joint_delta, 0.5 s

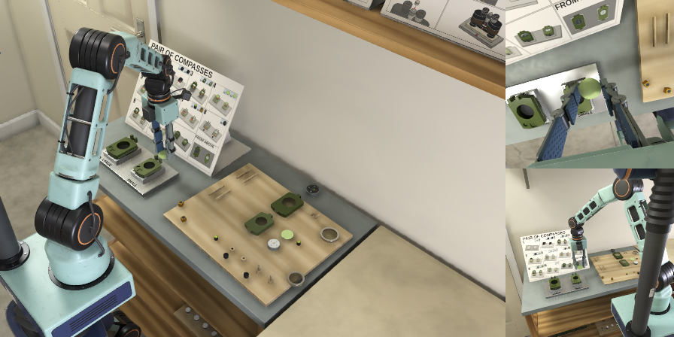R joints -21 26 12 104 -7 52 34, 443 234 112, -1 -1 -100, 3 -100 1, 40. Torso joints 352. Base. Camera -271 -859 1147, 53 54 -65, 72 -69 2

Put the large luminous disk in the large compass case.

R370566511396482536635495 B500500500
